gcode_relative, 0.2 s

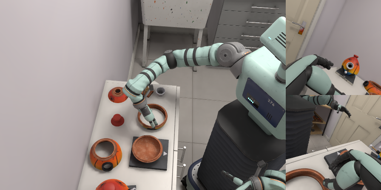R 424 -269 81, -32 -3 -95, 15 98 -8, 24, tips 12 21 104, 18 57 106, 3 58 105. L 375 132 147, 50 -83 -26, -87 -48 -11, 81, tips 13 10 103, 18 -89 104, 3 -89 105. Base. Camera 827 334 1188, -31 -54 -78, -87 50 0

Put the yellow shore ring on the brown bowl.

T1 G91 G1 X-2.4 Y3.9 Z-0.9 A0.9 B5.6 C-5.7 S23.7
